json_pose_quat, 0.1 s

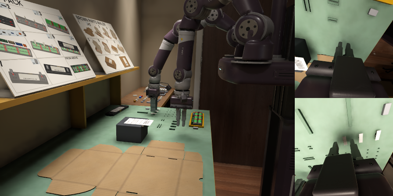R 490 -230 41, 1 0 -100, 0 -100 0, 39. L 305 53 57, 0 0 -100, -100 1 0, 13. Base. Camera 226 1053 384, 23 -95 -21, -97 -23 1
{"right": {"position": [0.490, -0.230, 0.041], "rotation": [0.002, -1.000, 0.002, -0.003], "gripper": 0.039}, "left": {"position": [0.305, 0.053, 0.057], "rotation": [0.000, -0.704, 0.710, 0.002], "gripper": 0.013}, "base": [0.000, 0.000, 0.000]}

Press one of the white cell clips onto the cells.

{"right": {"position": [0.489, -0.231, 0.041], "rotation": [-0.001, -1.000, 0.001, -0.005]}, "left": {"position": [0.306, 0.053, 0.057]}}
